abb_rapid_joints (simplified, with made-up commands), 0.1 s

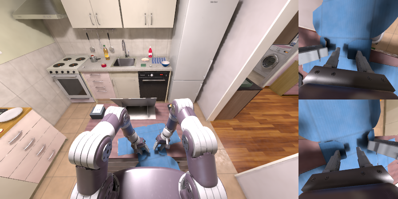R joints -6 48 31 95 51 31 -55, 332 -70 928, -30 37 -88, -12 90 42, 50. L joints -10 32 61 80 62 34 -48, 310 34 927, -24 -46 -86, -10 89 -44, 50. Torso joints 870. Base. Camera 27 0 1751, 72 0 -69, -1 -100 0
T_ROB_R: MoveAbsJ [-6.0,48.5,31.5,95.4,51.0,31.3,-54.7], v10, fine, tool0;
T_ROB_R: g_MoveTo 50.2;
T_ROB_L: MoveAbsJ [-10.1,32.0,61.4,79.9,62.4,33.7,-47.9], v10, fine, tool0;
T_ROB_L: g_MoveTo 50.5;
Set_torso [870.3];
Set_base [0.0,0.0,0.0];

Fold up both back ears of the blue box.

T_ROB_R: MoveAbsJ [-6.0,47.3,27.2,97.7,39.9,33.4,-47.1], v200, fine, tool0;
T_ROB_L: MoveAbsJ [-12.6,26.3,60.7,85.7,63.9,29.9,-42.1], v300, fine, tool0;
